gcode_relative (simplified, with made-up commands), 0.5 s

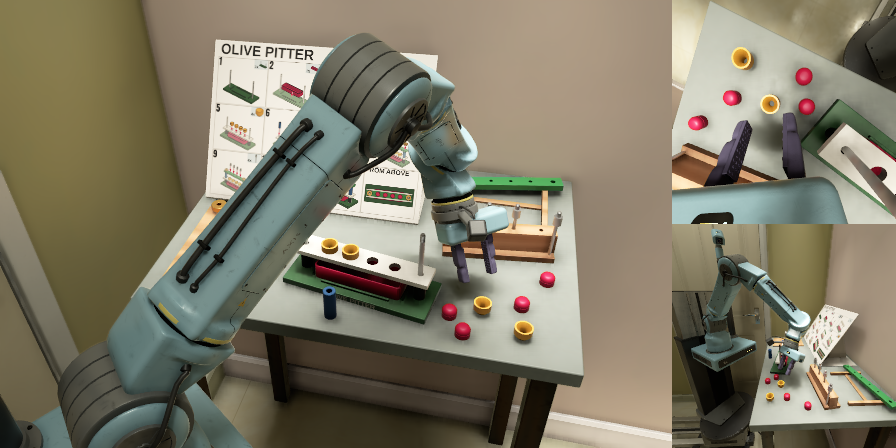R 579 -38 73, -15 -46 -87, -95 31 0, 38. Base. Camera -27 -457 736, 50 60 -62, 75 -66 -3

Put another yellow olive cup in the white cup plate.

G91 G1 X-1.2 Y-17.1 Z-22.9 A-0.6 B0.1 C-3.2 S37.7
